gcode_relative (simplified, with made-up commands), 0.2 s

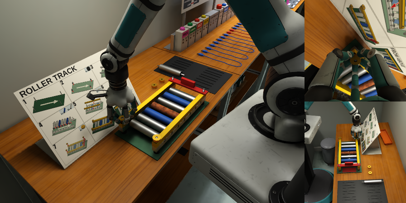R 513 184 78, 0 0 -100, 10 -99 0, 23, tips 0 -19 146, 20 -6 147, 11 16 146, -12 15 147, -18 -5 147. Base. Camera -41 501 662, 60 -50 -63, -65 -76 -1

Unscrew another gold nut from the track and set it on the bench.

G91 G1 X-0.1 Y-0.5 Z0.0 A-0.1 B0.0 C22.9 S8.3
